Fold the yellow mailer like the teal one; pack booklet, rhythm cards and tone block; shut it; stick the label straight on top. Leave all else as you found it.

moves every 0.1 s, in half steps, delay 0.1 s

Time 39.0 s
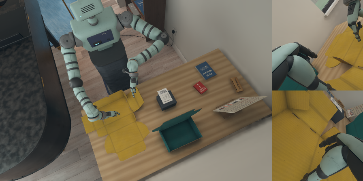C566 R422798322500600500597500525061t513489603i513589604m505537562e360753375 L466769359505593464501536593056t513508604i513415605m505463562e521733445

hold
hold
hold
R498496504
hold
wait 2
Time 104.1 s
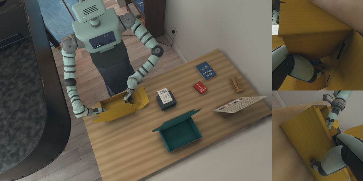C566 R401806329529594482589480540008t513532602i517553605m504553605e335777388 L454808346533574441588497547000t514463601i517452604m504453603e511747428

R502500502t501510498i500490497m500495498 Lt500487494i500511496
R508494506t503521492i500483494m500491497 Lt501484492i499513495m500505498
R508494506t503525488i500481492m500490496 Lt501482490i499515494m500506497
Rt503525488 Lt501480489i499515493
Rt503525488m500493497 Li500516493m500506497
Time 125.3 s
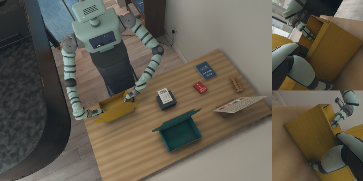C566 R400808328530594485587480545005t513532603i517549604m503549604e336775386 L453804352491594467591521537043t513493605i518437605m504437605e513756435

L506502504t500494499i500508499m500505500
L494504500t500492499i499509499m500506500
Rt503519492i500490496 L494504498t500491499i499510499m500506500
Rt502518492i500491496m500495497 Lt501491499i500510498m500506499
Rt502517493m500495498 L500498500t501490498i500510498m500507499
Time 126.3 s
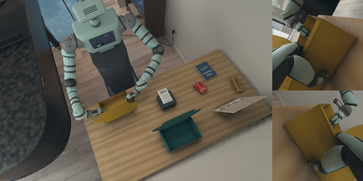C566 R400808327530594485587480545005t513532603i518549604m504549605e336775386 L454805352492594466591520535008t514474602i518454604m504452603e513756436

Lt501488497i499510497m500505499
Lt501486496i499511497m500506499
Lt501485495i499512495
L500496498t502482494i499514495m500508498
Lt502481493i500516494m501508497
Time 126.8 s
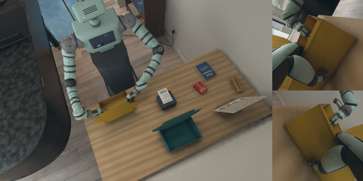C566 R400808328530594485587480545005t513532603i518549604m504549605e336775386 L454805353492594466591520535004t513473603i516456604m503455604e513756436

Rt502516494i499492497 Lt502484495i500514495
Lt501488497i499510496m501505498
Lt500492498i498507497m500504498
R498508500t501508497i500496499m500498499 L500506502t499496499i497504498m499502499
R496504500t500500499i501500500m500499500 L502520502t499498499i499503498
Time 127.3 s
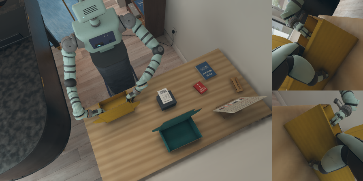C566 R400808328530594485587480545005t513531604i518549604m504549605e336775386 L454805352492594466591521535005t514474604i518457605m504456605e513756436

R494496500t500499500i500501500m500501500 L502526502t500499500i500503499m500501500
R496488498t500498500i500501500m500501500 L500524502t500501500i500503499
R496466500498502500500t500498500i500501499m500502499 L500522502
R498434500496502504500t500497500i500502499m500502499 L500522502t500501500i500503499
R500412500496502506500t500492500i500508500m500507499 L500524502i500502499
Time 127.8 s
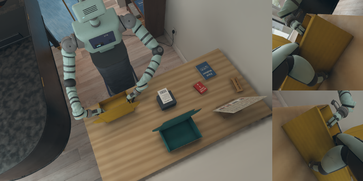C566 R399805327529594484587481545010t513529604i518552605m503552605e335774385 L454808352491594466591521535007t513475604i518456605m503455606e512758437

R502402500496502508500t500492501i500509501m500507500 L500528502
R500422500498502506500 L502530502
R502462500i500501501m500502501 Lt500498500i499502499
Rt500498500 Lt500496500i499503499
R502498498 Lm500502499
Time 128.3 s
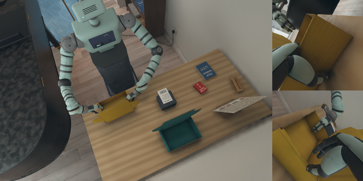C566 R399786328524595480589487544026t512521604i518561605m503559605e330767380 L453808352491594467591521536007t513477604i518457605m504456605e511759436

Li500503499
hold
Lt501498500i500502500
R502496498 Lt500499500
Lm500501500
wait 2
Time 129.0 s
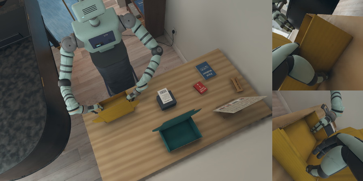C566 R399785327524595480589486544026t512520604i518559606m503559605e330766380 L453808352491594468591521536007t512476605i518457606m503456606e511759436

Rt500494501i500505500m500505500 L506512502t501500500i500501500e502498502
R504498502t500489501i500511500m500511500 L508498502t500499500i500501500m500500499e508490502
R517488517502500504500t500484500i500516500m500516500 L506490502t500501500i500500499m500500499e506494502
R532478534506498506500t500482500i500518500m500518500 L502476504t500502500i500498500m500499499
R538472540506498504500t501482499i500518499m500518499 L500448506498500496500t500503500i500497500m500498500
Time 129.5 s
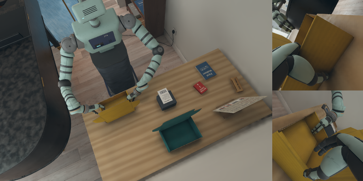C566 R402784329523596482589487544050t512509605i518571606m503571606e330766380 L455807352492594467591520536008t513477605i518456606m503456605e513757436

R536474542506500504500t501484498i499512499m500516499e518498493 L498422504500498492500t500503500i500493501m500496500
R536476540506500504500i499508498 L498408504502498492500t500507499i500485499m500488500
R538478538506498504500t500494499i500505499m500505500 L504404504506498492500t500499499i500488498m500495500
R538478538506498506500 L536420506510496490500t500503499i500487497m500492500
R538476538508500506500 L570442509515496487500t500506500i500488499m500490500
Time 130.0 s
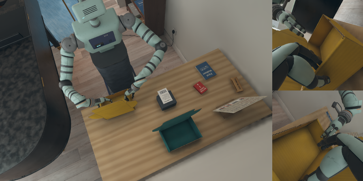C566 R412778340518598487589490544081t513490603i518589604m503590605e334764378 L456785353499595470592513538023t512483604i518446605m503447605e518743434

R538476538508500504500 L586452512519496487500t500513500i500487500m500486500
R538476538506498504500 L589458514519494487500t500504500i500498501m500494500
R538476538506498504500 L589468514519494487500t500506500i500496501m500494500
R538476538506500504500 L592476512521494485500t500508500i500493500m500491500
R536476538506500504500 L596482513521494485500t500513500i500487500m500486500
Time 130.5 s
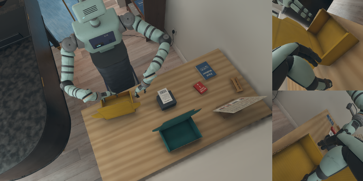C566 R424772351512599494589492544081t513489603i518589604m503590605e341759373 L483774357514598489590492543047t512493604i518433605m503433605e525727438

R536476538506500504500e535488490 L596486513521494485500t500509500
R536478538508498506500e539488490 L596488513521494483500t500504500
R536478538508498506500 L595488515521494483500t500499500
R536476538506500504500 L595490515521494483500t500497500
R534476536506500504500 L594490512519494483500
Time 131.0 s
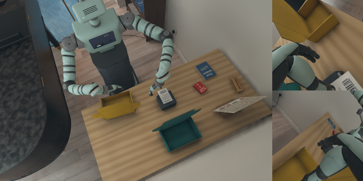C566 R433766360507600499589494544081t513489603i518589604m503590605e348756370 L508771360527596507585473545065t512501604i518423605m503422605e525722438

R529480529 L576490510515496487500
R519486521504500502500 L552492508510498490500
R507492512 L524496505506498492500
hold
L498496502
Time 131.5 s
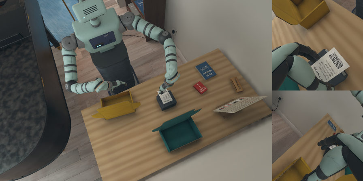C566 R439763366504600503590495544081t513489603i518589604m503590605e354752368 L524770362535592518581461544063t512499604i518423605m503422605e523719435

L498498502500500500500
L498498502
hold
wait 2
L496496504
R496496504
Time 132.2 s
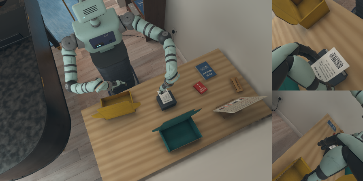C566 R439763366504600503590495544081t513489603i518589604m503590605e354752368 L524770362535592518581461544063t512499604i518423605m503422605e523719435

hold
hold
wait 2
Rt500496499i500505498m500503499
Rt499489494i500513493m500510495
Rt500483489i500517489m500513492
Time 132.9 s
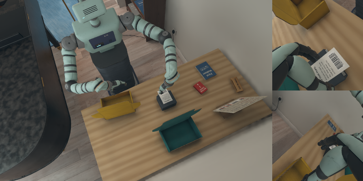C566 R438763366504600503590495544081t513487603i518592603m503591605e354752368 L524770363535592518581461544063t512499604i518423605m503422605e523719435

Rt500484488i500515489m500517487
Rt500489490i500512490
Ri500508492m500509493
Ri500506494
Rt500499499i500504495
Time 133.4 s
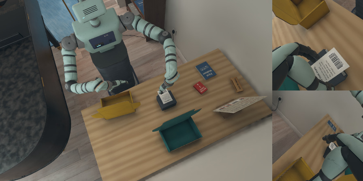C566 R438763366504600503590495544081t512469589i518609593m503610591e354752368 L524770363535592518581461544063t512499604i518423605m503422605e523719435

Ri500501498
B500501500
B502507501
B504516503
B507525504
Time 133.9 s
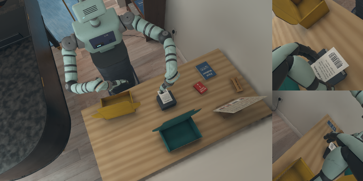C566 R440763366505600503589494544081t512469589i518610590m503611591e355752368 L525769363535592519581460544063t512499604i518423605m503422605e524719435

B509534506
B511542507
B513549508
B514555509
B515560510
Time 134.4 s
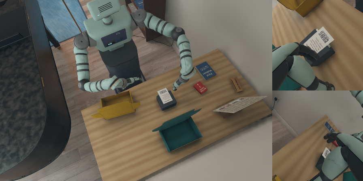C566 R466763370504600503588495547081t512469589i518610590m503611591e378752370 L551770369534592520580461546063t512499604i518423605m503422605e546719441

B516563511
B517564512
B517565512
B517565511
B516562510
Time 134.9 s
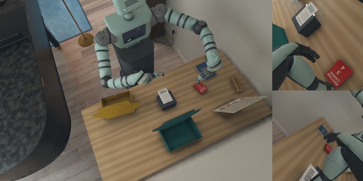C566 R507763378504600503586495550081t512469589i518610590m503611591e418752374 L592770381533592521578461549063t512499604i518423605m503422605e583719452

B515558510
B513554509
B512548508
B511541507
B509533506
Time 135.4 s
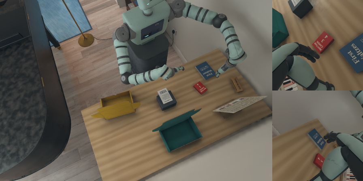C566 R542763387504600503584495553081t512469589i518610590m503611591e454752379 L627770392532592522576461552063t512499604i518423605m503422605e615719463

B506524504
B504514503
B502506501
hold
hold
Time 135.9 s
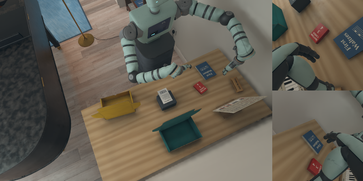C566 R552763389504600503584495554081t512469589i518610590m503611591e467752381 L637770395532592522575461553063t512499604i518423605m503422605e628719467

hold
hold
R539516522496502500500t500502502i500497502m500497502
R574532540492504498500t500503503i500496503m500498501
R588538546492506498500t500502502i500498502m500498502
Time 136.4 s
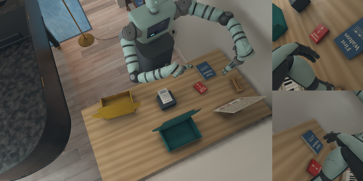C566 R557766392504600501584496554081t512470589i518609591m503610592e470753382 L637770395532592522575461553063t512499604i518423605m503422605e628719467

R588538548492506498500t500504503i500496502m500498501
R588538548490506496500t501500500i500500499m500499501e576522544
R588538546490506496500t500499500i500500499e574518546
R586540546490506496500i500502499e566498535 L496496502
R584544546490506496500e562492535
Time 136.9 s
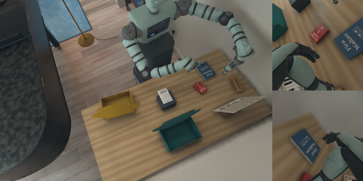C566 R582777404505600494587498549081t513471592i518607592m503608593e490758391 L637770395532592522575461553063t512499604i518423605m503422605e628719467

R580548544492506496500
R578556542492506496500
R576560542492504498500e563492555
R570560539494504498500e562474549
R557548531494504496500e552470543
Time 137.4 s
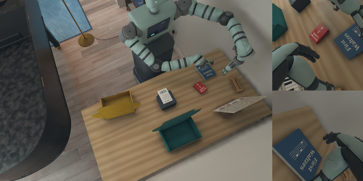C566 R606795416506599486589501545081t512471591i518608592m503608593e511754407 L637770395532592522575461553063t512499604i518423605m503422605e627719467

R541532522e540474536
R519516513
R504502504
hold
hold
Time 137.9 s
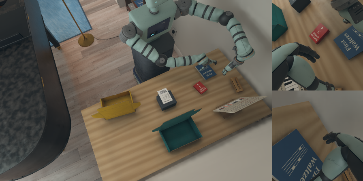C566 R613800419507599485590500544081t512471591i518608592m503608593e516751411 L637770395532592522575461553063t512499604i518423605m503422605e627719467

hold
hold
R492526502e500500502
R488554499498502500500t500502502i500497502m500497502e500504504
R492550500t500502501i500498501m500499500e504502508
R496532502t500509506i500494504m500496502e508500510
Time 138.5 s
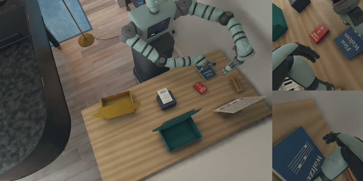C566 R612806418507598484590500543081t512471592i518607592m503608593e516751411 L637770395532592522575461553063t512499604i518423605m503422605e627719467

R496514500t500502501i500501500m501500500e506498508
Rt500508505i500495503m500497502
Rt500498499i500501500m500500501
Rt500502501i500496502m500499501
Ri500498501
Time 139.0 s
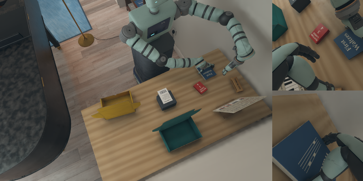C566 R612811418507598484590501543081t512477596i518603595m503604595e517751412 L637770395532592522575461553063t512499604i518423605m503422605e627719467

Rt500504502i500496502m500498501
Rt500504502i500496502m500497501
Rt500501501i500498502m500496503
Rt500496498i500494505m500492507
Ri500504498m500490507
R496496502m500489507
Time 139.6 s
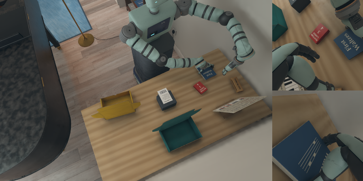C566 R612811418507598484590500543081t512477596i518599599m504599600e517751412 L637770395532592522575461553063t512499604i518423605m503422605e627719467

Rt501509504i500494502m500499499
R496498500500500500500t501521508i500484506m500495499
Rt501530510i499477508m500491500
Rm500490501
R496498502t501526507m500490502
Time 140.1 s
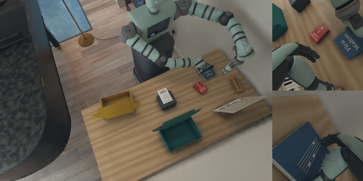C566 R612811418507598484590500543081t513481598i518595600m503595601e517751412 L637770395532592522575461553063t512499604i518423605m503422605e627719467

hold
Ri500483505m500490502
Rt501525506
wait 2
R496496502
R496484502e500488494
R496468502t501524506m500489502e501474484
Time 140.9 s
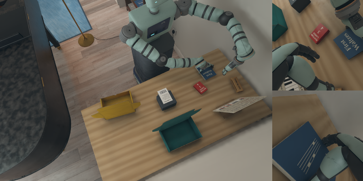C566 R612811418507598484590500543081t512482599i518595600m503595601e517751412 L637770395532592522575461553063t512499604i518423605m503422605e627719467

R496442500e501454472
R496428502e502442468
R496448502e503460482
R496478502e502488498
Re502500504
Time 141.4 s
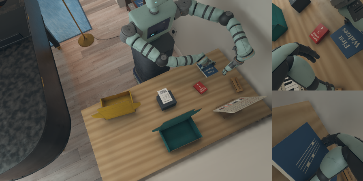C566 R612799418508598484590500543081t514482599i518595600m503595602e517740405 L637770395532592522575461553063t512499604i518423605m503422605e628719467

Rt499523506m500488502
R490494500
R457484482500506500500
R422474464500510500500 L498496500500498500500
R404470457500512498500 L502500494498484500500
